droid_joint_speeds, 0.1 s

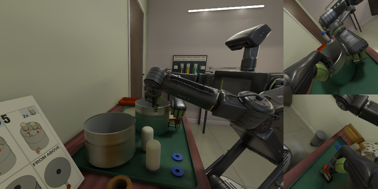R joints 95 40 -93 116 91 -52 0, 403 -26 77, 4 -2 -100, 24 97 -1, 0, tips 10 60 116, 22 24 111, 6 48 63, -10 43 56, -22 41 51. L joints 84 9 -60 50 114 -89 -66, 532 -38 150, -8 -24 -97, 32 91 -25, 0, tips 16 -41 123, 23 -54 125, 6 -53 122, -10 -43 56, -22 -42 51. Torso joints 319. Base. Camera 765 504 359, -28 -93 -23, -96 28 1

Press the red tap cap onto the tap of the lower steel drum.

[0.00, 0.00, 0.00, 0.00, 0.00, 0.00, 0.00, 1.00, -0.037, -0.237, 0.163, -0.044, 0.218, 0.150, 0.000, 0.000, 0.000, 0.000, 0.000, 0.000, 0.000, 0.000, 0.000, 0.00, 0.00, 0.00, 0.00, 0.00, 0.00, 0.00, 1.00, 0.000, 0.000, 0.000, 0.000, 0.000, 0.000, 0.000, 0.000, 0.000, 0.000, 0.000, 0.000, 0.000, 0.000, 0.000, 0.000, 0.000, 0.000, 0.00]
